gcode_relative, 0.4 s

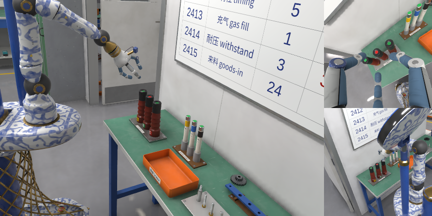R 500 142 363, 66 21 -72, -47 -63 -61, 61, tips 0 -39 146, 33 19 146, -33 19 146. Base. Camera 437 -1221 835, 14 89 -43, 99 -12 8

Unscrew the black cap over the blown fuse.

G91 G1 X0.0 Y0.0 Z0.0 A0.0 B0.0 C0.0 S62.1
M100 (base) 64.0 -83.2 11.1
